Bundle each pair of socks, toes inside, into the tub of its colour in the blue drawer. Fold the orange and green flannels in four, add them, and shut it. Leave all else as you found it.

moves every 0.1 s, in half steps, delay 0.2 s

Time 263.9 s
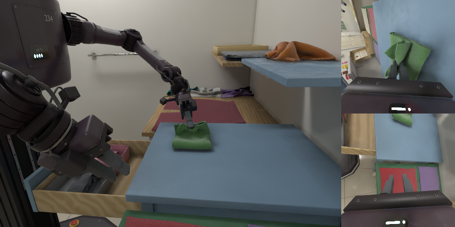C520 R475560336551578536586450488024e372489282 L519581433515557419508581558006e452497523

hold
hold
hold
hold
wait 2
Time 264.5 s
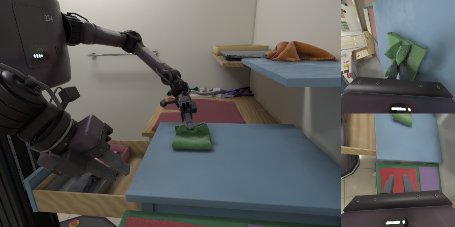C520 R475560336551578536586450488024e372489282 L519582434515555418508582556006e451499522

L500498498
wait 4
L498498500500500500540
L498498500500500500540
L498498500500500500540
L498498500500500500540
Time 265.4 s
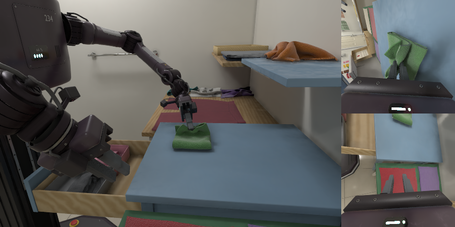C520 R475560336551578536586450488024e372489282 L519582434515555418508582557006e452499522

L498498502500500500531
hold
hold
hold
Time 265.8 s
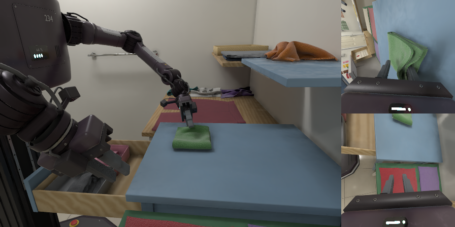C520 R475560336551578536586450488024e372489282 L519582434515555418508582557050e452498522

hold
L498496502
L499494504
L499492504
L499490504
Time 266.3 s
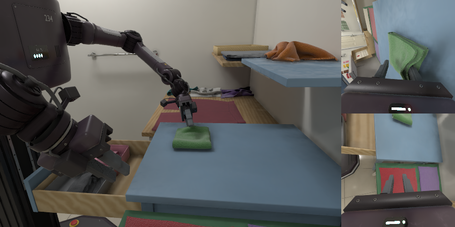C520 R475560336551578536586450488024e372489282 L519582434515555418508582557052e451498522

L499488508
L499488510
L500490514
L500492518
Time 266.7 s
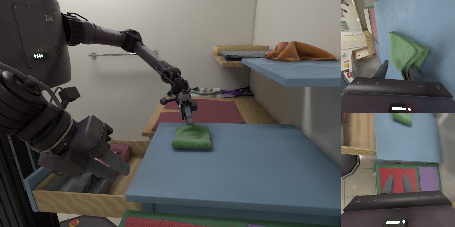C520 R475560336551578536586450488024e372489282 L519580435515555418508582557052e451497523

L501492522
L502492528
L505492534
L505490538
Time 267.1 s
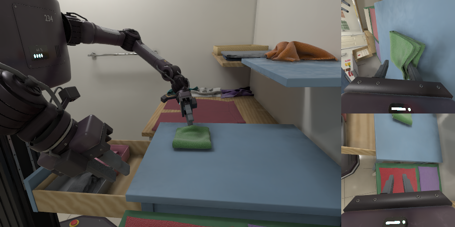C520 R475560336551578536586450488024e372489282 L519578439515555418508582557052e449496525

L503488540
L501486538502500500500
L500482530512500498500
L497476523522500497500
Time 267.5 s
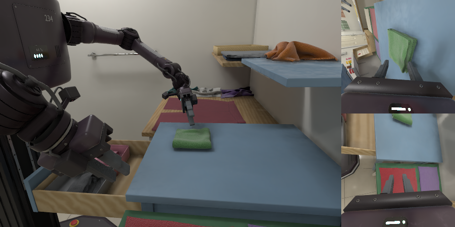C520 R475560336551578536586450488024e372489282 L521576447515555418508582557052e447495527

L496468517528500496500
L496466515528500496500
L497470510522500497500
L497480505514500498500
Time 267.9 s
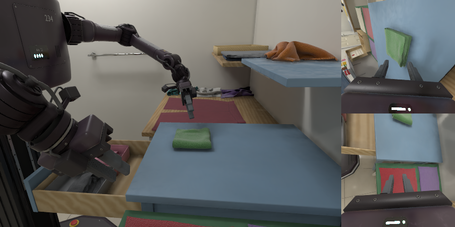C520 R475560336551578536586450488024e372489282 L521572452516566427509573568052e444489529

L498490502
L498496500
hold
hold
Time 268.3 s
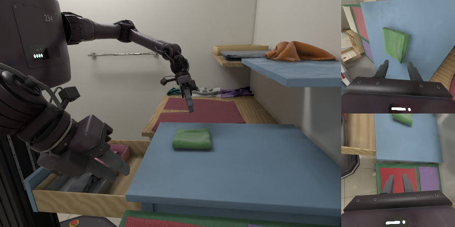C520 R475560336551578536586450488024e372489282 L520567454518574435510565576052e443486530

L497498494506500499508
L496500486512500498500e517486490
L496500472518500498500
L495500462526500496500
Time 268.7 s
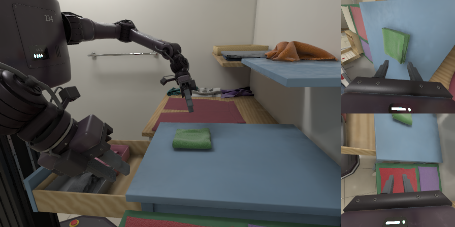C520 R475560336551578536586450488024e372489282 L520567453518575437511562577052e444486530

L495502460532500496500
L494502458532500496500
L492502459532500496500
L492500459534500495500
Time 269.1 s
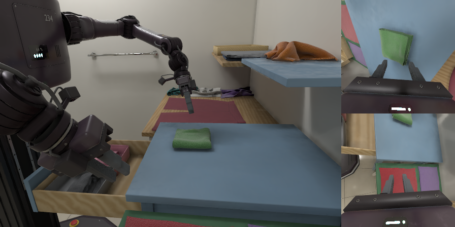C520 R475560336551578536586450488024e372488282 L520568445520586453512545588060e450482525

L494502458534500495500
L494504456532500496500
L494506458532500496500
L492510459532500496500
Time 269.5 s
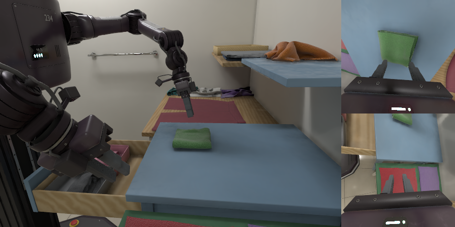C520 R475560336551578536586450488024e372488282 L519569435523594476513522597060e462478512

L492516459532500496500e544488391
L492520459534500495500
L493520461532500496500
L493520463528500496500
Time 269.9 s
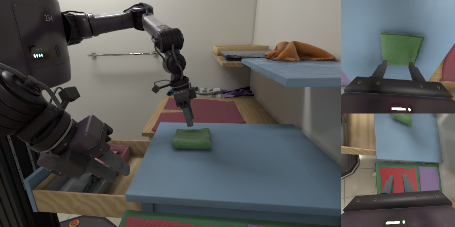C520 R475560336551578536586450488024e372488282 L518572426526597499514497599060e472474492

L494514473522500497500
L496508484514500498500
L497504494506500497500
hold
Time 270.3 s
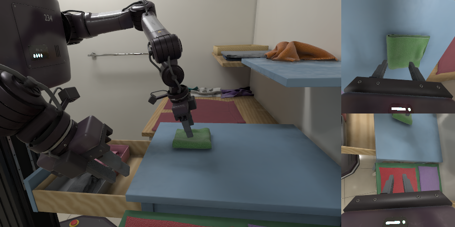C520 R475560335551578536586450488024e372488282 L517576418528594518513478597060e476476469

L498498502500500500500
L498498502
hold
L498504502
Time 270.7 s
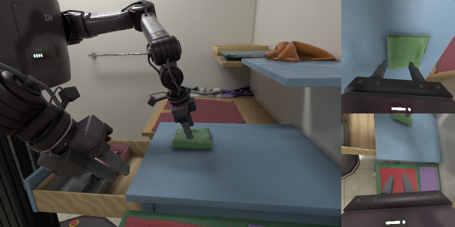C520 R475560336551578536586450488024e372488282 L517576417529594519513476596060e476476466

L496508503498500500500
L496516501496500501500
L498522498496500501500
L498524500496500501500
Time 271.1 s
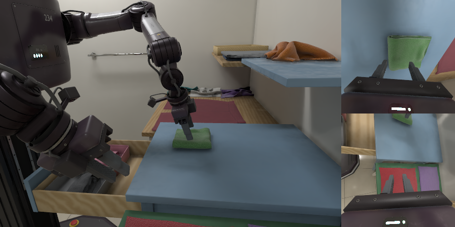C520 R475560335551578536586450488024e372488282 L516577417529594519513477596060e476477466

L496522501496500501500
L498520500496500499500
L498520502
L498518502
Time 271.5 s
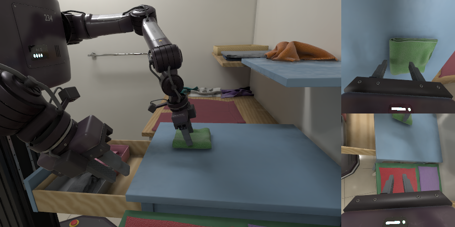C520 R475560336551578536586450488024e372488282 L516583417528595516513480597060e476480467

L498516502
L498514502
L498512502
L498508502
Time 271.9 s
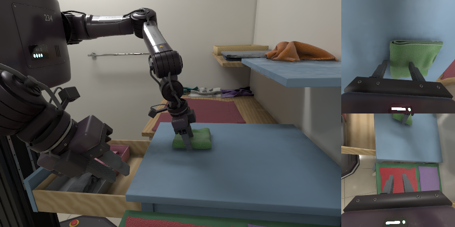C520 R475560336551578536586450488024e372488282 L516587417529595515513480597060e477483466

hold
L498500502
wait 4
L499500504
hold
L499500504
